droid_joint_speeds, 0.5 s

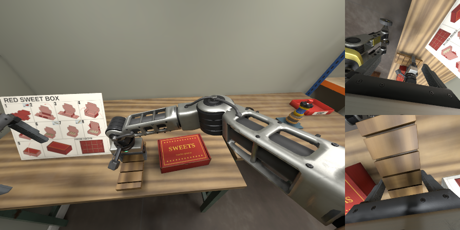R joints 77 -12 -104 69 -101 74 86, 393 132 54, 5 0 -100, 3 100 0, 90. L joints 116 94 -98 129 -68 95 -47, 288 316 282, 1 -26 -97, 100 7 -1, 110. Torso joints 475. Base. Head -6 42. Camera 123 -9 535, 74 -8 -67, -11 -99 0

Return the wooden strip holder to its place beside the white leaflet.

[0.41, 0.80, 0.08, 1.18, 0.16, 0.09, -0.48, 0.28, 0.01, -0.01, 0.01, -0.01, 0.01, 0.01, 0.00, 0.00, -0.005, 0.000, 0.000, 0.000, 0.00, 0.00]
